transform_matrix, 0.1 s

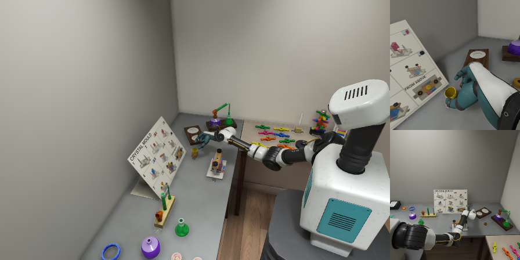R 674 -434 89, 55 53 -64, 69 -72 0, 35, tips 15 12 124, 15 81 125, 7 44 74, -10 40 66, -21 39 59. Base. Camera 180 587 974, 37 -74 -56, -90 -43 -3
matrix: 0.466 0.693 0.551 0.674 0.442 -0.721 0.533 -0.434 0.767 -0.005 -0.642 0.089; gripper: 0.035; thumb: 0.015 0.012 0.124; index: 0.015 0.081 0.125; middle: 0.007 0.044 0.074; ring: -0.010 0.040 0.066; little: -0.021 0.039 0.059
base: 0.000 0.000 0.000

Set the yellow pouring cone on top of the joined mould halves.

matrix: 0.467 0.693 0.549 0.675 0.443 -0.721 0.533 -0.433 0.765 -0.006 -0.644 0.086; gripper: 0.034; thumb: 0.015 0.013 0.124; index: 0.015 0.080 0.125; middle: 0.007 0.043 0.074; little: -0.022 0.039 0.060
